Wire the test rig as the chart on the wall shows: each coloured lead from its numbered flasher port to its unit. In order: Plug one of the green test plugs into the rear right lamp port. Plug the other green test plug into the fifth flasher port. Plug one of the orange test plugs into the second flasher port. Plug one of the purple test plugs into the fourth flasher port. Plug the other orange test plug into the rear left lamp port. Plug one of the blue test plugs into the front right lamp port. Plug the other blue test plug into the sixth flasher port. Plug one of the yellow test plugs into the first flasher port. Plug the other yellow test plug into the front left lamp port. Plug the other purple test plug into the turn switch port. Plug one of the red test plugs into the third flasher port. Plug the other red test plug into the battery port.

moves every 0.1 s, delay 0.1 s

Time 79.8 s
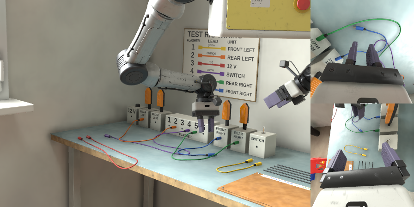C509 R602558610431561539556512582094e641542512 L550592637507595470402500478027e479528610

L500500491490470495500
L500500492490470494500
L500499492491471493500
L500499493492471493500e486509471
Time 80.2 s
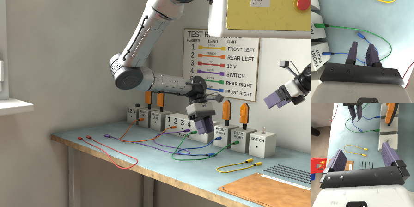C509 R602558610431561539556512582094e641542512 L550591634529588464422500438027e475531602

L499500493493470492500
L499500493493470491500
L499499493495470490500
L499499494496470489500
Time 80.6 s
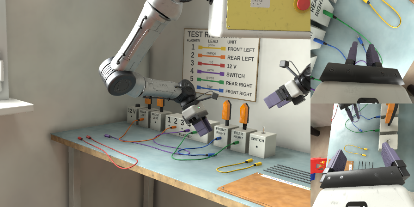C509 R602558610431561539556512582094e641542512 L549591631554580473456500410027e469535589

L499501494497470489500
L499503495498470489500
L499507496500474490500
L498513497501479492500
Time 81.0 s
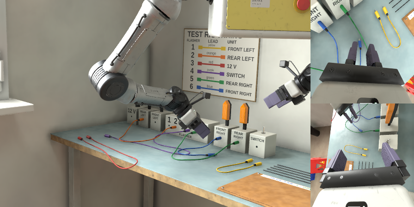C509 R602558610431561539556512582094e641542512 L549592628572569499498500400027e463536573

L499514498501486495500
L500508499500494498500
hold
hold
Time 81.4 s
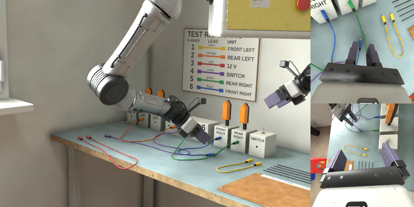C509 R602558610431561539556512582094e641542512 L549596628576565511515500401027e464538564

hold
L506512500501499494494
L511523502502498489500
L513526502501498492500
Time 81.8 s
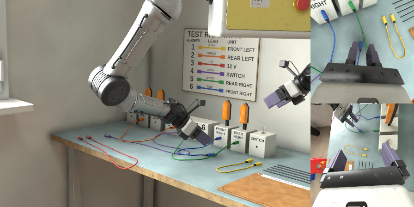C509 R602558610431561539556512582094e641542512 L550599628579560513516500401027e465539564

L511521501501499497500
L508516501
L505512501500500500500
L503506500
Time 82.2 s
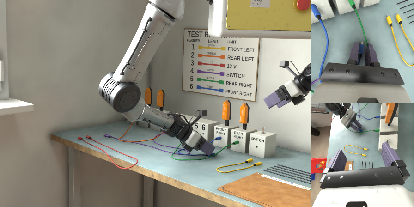C509 R602558610431561539556512582094e641542512 L554608629582556515517500401021e473544563

L501502500
hold
hold
L500500500500500500479
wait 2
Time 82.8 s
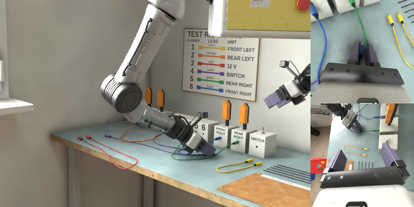C509 R602558610431561539556512582094e641542512 L555609629582556514517500401021e474545564

hold
hold
hold
L500498500
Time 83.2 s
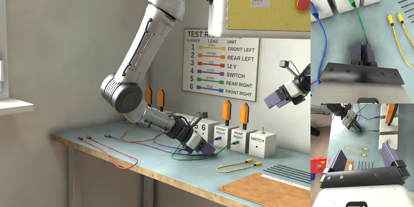C509 R602558610431561539556512582094e641542512 L555609629582556514517500401010e474545564

L500489500
L499477501
L497464504500499500500
L495458509500497500500e482489500
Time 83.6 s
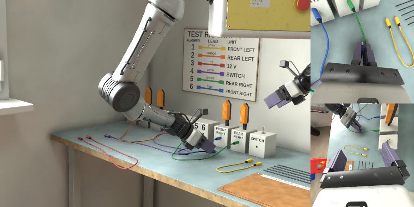C509 R602558610431561539556512582094e641542512 L555604629582556514517500402010e472543564

L490465520500492500500
L485477530500486499500
L483489535500483499500
L482497535500482500500
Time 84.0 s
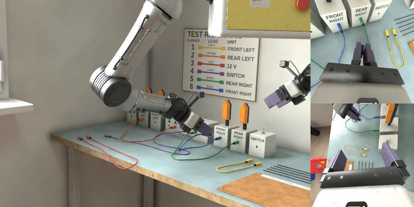C509 R602558610431561539556512582094e641542512 L550590636580556524529500404010e466539564

L483501534500481500500
L483502534500481500500
L484504536501481500500
L487507539501482500500
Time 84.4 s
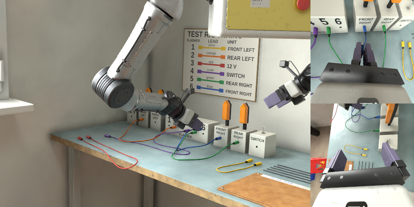C509 R602558610431561539556512582094e641542512 L544589649572556541550500413010e469541564

L499515538500486500500
L511522534500491500500
L516522525
L514516516
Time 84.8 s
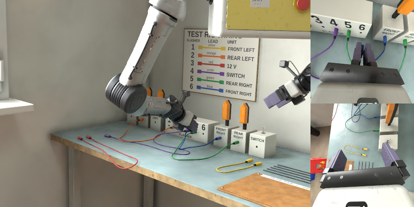C509 R602558610431561539556512582094e641542512 L542595667561555557569500428010e480546570

L507509508500500501500
hold
hold
hold
